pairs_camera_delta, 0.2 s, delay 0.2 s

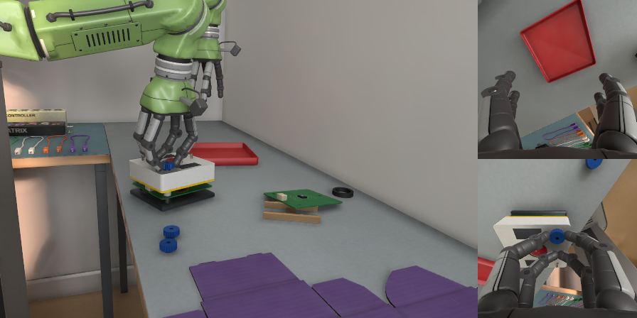R -138 -1 673, -19 90 38, -70 15 -70, 19, tips 19 -17 146, 18 18 146, -18 6 146, -18 -5 146. L -90 -176 1030, -5 96 26, -24 24 -94, 126, tips 18 74 147, 18 -74 147, -18 -74 147, -18 74 147. Base. Camera 270, 4 -96 -26

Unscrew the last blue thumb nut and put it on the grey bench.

R: position x=-5 y=+4 z=-13 rotation rx=+2.6 ry=-53.9 rz=-14.1 grip=-15 thumb thumb_x=+0 thumb_y=+9 thumb_z=-3 index index_x=+0 index_y=-15 index_z=-6 middle middle_x=+0 middle_y=-13 middle_z=-6 ring ring_x=+0 ring_y=+12 ring_z=-6 | L: position x=+0 y=+0 z=+0 rotation rx=+0.0 ry=+0.0 rz=-0.1 | base forward=+0 left=+0 turn_left=+0.0
